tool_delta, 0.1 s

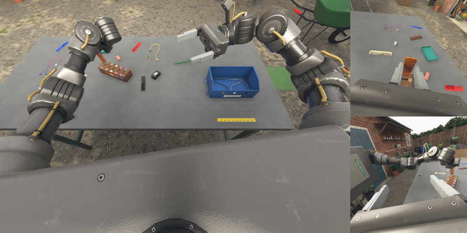R 40 252 379, -93 10 -34, -34 -2 94, 110. L -411 390 591, -71 59 39, 46 -4 89, 26. Base. Camera 1422, 0 90 44, 100 0 0

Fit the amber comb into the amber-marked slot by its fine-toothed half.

R500500501 L481510508501502507474 B500500500
